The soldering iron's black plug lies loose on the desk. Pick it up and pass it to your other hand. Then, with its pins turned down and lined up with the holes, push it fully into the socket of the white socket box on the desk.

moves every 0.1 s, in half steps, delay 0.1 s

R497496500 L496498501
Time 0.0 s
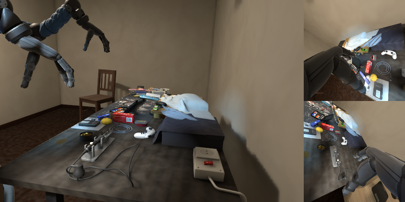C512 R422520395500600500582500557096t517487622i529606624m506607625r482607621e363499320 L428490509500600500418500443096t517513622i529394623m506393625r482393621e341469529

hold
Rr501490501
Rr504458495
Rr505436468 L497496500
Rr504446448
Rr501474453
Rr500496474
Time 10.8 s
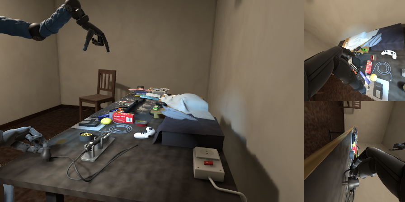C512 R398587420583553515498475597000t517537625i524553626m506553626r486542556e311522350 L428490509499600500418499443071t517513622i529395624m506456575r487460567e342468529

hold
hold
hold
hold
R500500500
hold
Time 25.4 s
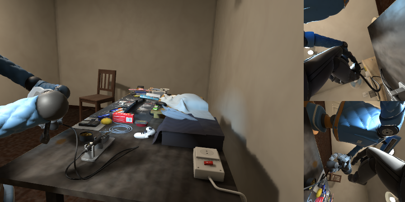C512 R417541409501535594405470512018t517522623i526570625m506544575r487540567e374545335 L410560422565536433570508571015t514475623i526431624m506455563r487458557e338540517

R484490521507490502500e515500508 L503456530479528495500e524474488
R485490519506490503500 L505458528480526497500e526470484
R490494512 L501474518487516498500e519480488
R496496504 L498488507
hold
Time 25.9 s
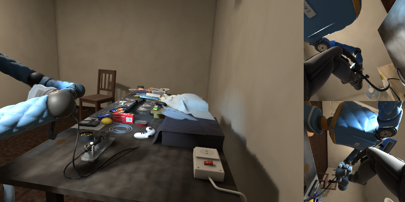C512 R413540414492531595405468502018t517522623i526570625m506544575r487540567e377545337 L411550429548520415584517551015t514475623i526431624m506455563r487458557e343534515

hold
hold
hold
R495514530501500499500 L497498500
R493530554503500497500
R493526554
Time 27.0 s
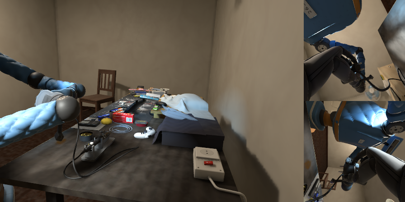C512 R412545425492529595405469502018t517522623i526570625m506544575r487540567e378550343 L411550429548520415584517551015t514475623i526431624m506455563r487458557e343534515

R499496501t500505500i500496500
hold
Rt500504500i500496500
Rt500501500i500499500
Rt501507498i500493498m500500499r500500499
Rt501513497i499487496m500500497r500500497
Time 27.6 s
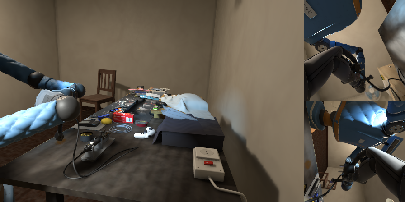C512 R412545425492529595405469502013t517526624i525567625m506544575r487540567e378550343 L411550429548520415584517551015t514475623i526431624m506455563r487458557e343534515

Rt502517496i499484495
Rt502516496m500500497r500500497
Rt503517495i499483494m500500497r500500497
Rt503518495m500500497r500500497
Ri499482494m500500497r500500497
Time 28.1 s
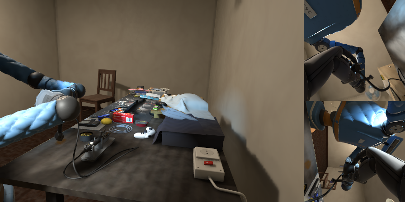C512 R412545425492529595405469502011t516528623i525565624m506544571r487540563e378550343 L411550429548520415584517551015t514474623i526431624m506455563r487458557e343534515

Rt503518495m500500497r500500497
Rt503519494i498481493m500500497
Rm500500497r500501498
Rt503520494m500500497r500501498
R494496500t504520494i499480493
Rm500501498r500501499
Rt504521493i498479492
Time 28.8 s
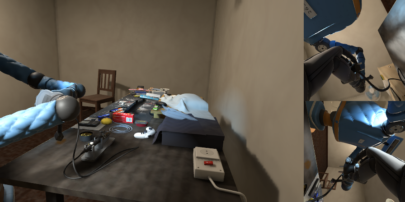C512 R412545425492529595405469502010t515528623i525565624m506544564r487541557e378550343 L411550429548520415584517551015t513474623i526431624m506455563r487458557e343534515

Rr500502499
Rt504522493
R497496500t506533486i497468484r500501500 Lt505478494i498523493m500500501
Rt508541480i497461478 Lt504489498i499512497m500501505r500501504
Rt508542479i497460477 Lt504503500i500499500m500501508r500502508
Rt509542479i497460476 Lt504508501i500494500m500499508r500501507
Lt505509500i501494500m500500508r500500506
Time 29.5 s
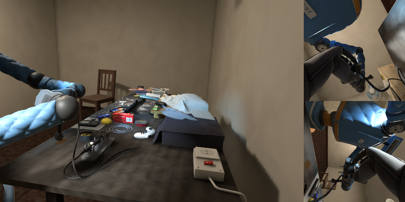C512 R412545425492529595405469502009t514529623i525564624m506545563r486543557e378550343 L411550429548520415584517551016t513475623i526430625m506456567r487459560e343534515

Rt511541479i497459476 Lt503507500i500494500m500500508
Lt501503500i500498500m500501507r500500502
Lt500500501m500500502
L490494512t499503500i500497500m500500498
L476488536e484498542
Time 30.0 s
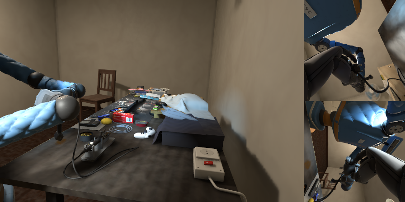C512 R412545425492529595405469502008t511531622i525564624m506545563r486543557e378550343 L411550429548520415584517551027t517484623i526424625m506456578r487459566e343534515

Rt514540479 L465484560e470506561
L456480574t500501500e456522558
R508496500500504500500 L463484560
R530494500499512501500 L481490529
R555494498497520503500e517492501
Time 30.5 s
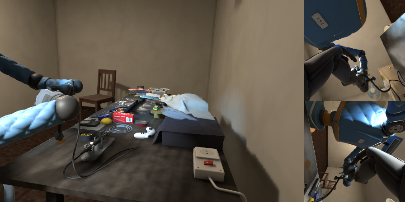C512 R413545425493529595405469503008t512530622i525565624m506545563r486543557e378550343 L403547443548520415584517552032t517487623i526421625m506456575r487459566e334537529

R577492497496528504500t514541479i497458475e523488501
R588490497496534504500e524490505
R591490497496538504500e522492506
R593492498496538504500e524492508
R593492498496538504500
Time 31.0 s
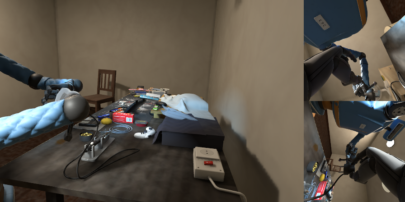C512 R435544425517533593411466529009t515530623i525565624m506545563r486543557e384547344 L403546444548520415584517551032t517487623i526421625m506456575r487459566e334537529

R595496499494538505500
R595500499494538505500
R593502500496538504500
R593506500494538503500e528490515
R593508500493538504500
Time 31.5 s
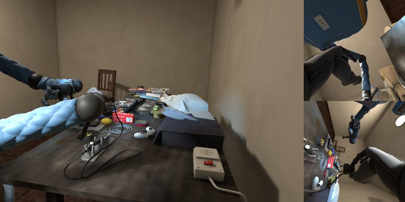C512 R462544424545539580428463559009t516530623i525565624m506545563r486543557e391545348 L403546444548520415584517551032t517487623i526421625m506456575r487459566e334537529

R595510499494538505500
R593512500496538504500
R592514502496538504500
R592514502496538504500
R593514503493538504500
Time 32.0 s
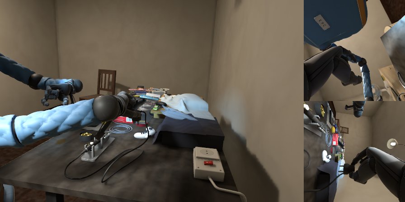C512 R490548423568545558454464581009t516530623i525565624m506545563r486543557e399543354 L403546444548520415584517551032t517487623i526421625m506456575r487459566e334537529

R593514503493538504500
R595514502496538504500
R595514502496538504500
R596514503494538505500
R575510504494530503500
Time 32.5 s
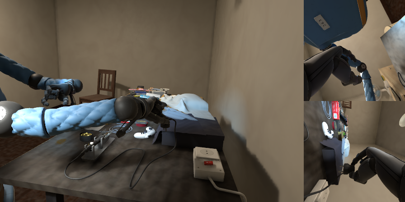C512 R517553422581551530486466593009t516530623i525565624m506545563r486543557e410539367 L403546444548520415584517551032t517487623i526421625m506456575r487459566e334537529

R534502504496516501500
hold
hold
hold
R496496501
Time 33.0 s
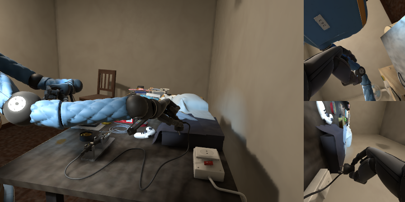C512 R527555422583553517500469595009t516530623i525565624m506545563r486543557e415534375 L403546444548520415584517551032t517487623i526421625m506456575r487459566e334537529

hold
R494494503
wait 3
R497494500
Re504496499
hold
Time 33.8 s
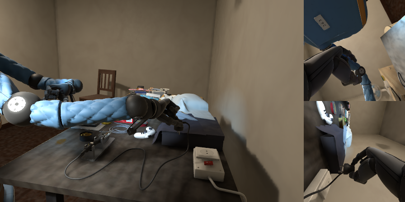C512 R527555422583553517500469595009t516530623i525565624m506545563r486543557e415535375 L403546444548520415584517551032t517487623i526421625m506456575r487459566e334537529

R496494501e504510496 Le504512504
Re504518493 Le507516507
Re506522492 L497496503e508518512
R497490500e507520490 Le510518510
R496492498e507522490 Le511522512
